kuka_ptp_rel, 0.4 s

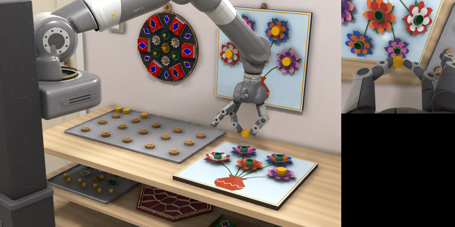R joints 23 65 11 68 -25 58 -134, 710 -186 908, -1 5 -100, -28 96 5, 27, tips 0 -26 176, 30 110 168, 0 24 178, -30 116 164. Torso joints 903. Base. Camera -680 -1134 1527, 69 65 -32, 69 -72 1

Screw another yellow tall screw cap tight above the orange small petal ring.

PTP_REL {A1 5.30, A2 6.85, A3 0.24, A4 -14.25, A5 -3.35, A6 9.37, A7 -14.76}
GRIP(11.9)
